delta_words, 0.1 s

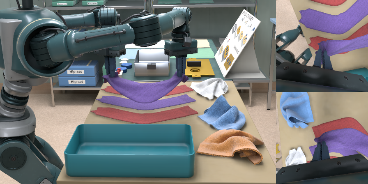R 146 425 1482, 0 100 0, -92 0 -39, 3. L -111 425 1502, 1 100 0, 85 -1 -53, 6. Base. Camera 576, -1 32 95, 100 3 0

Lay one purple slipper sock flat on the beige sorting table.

R left 2 away 9 close 3 L left 3 down 1 away 9 tipaway 0 open 2 B500500500
